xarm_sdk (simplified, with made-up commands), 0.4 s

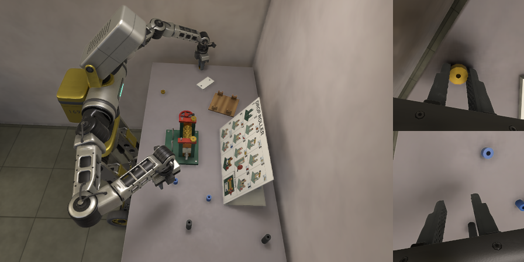R 319 -320 152, 0 0 -100, 79 62 0, 36. L 461 563 17, 0 0 -100, 38 -93 0, 24. Base. Camera 393 -799 1166, 4 59 -80, 100 2 6
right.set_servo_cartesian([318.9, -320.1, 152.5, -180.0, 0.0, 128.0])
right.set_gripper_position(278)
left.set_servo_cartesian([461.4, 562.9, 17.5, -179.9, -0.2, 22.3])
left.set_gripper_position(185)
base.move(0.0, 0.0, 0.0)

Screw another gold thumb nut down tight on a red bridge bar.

right.set_servo_cartesian([318.9, -320.1, 152.5, -180.0, 0.0, 128.1])
left.set_servo_cartesian([461.1, 559.4, 39.5, -179.8, -0.1, 22.5])
left.set_gripper_position(111)
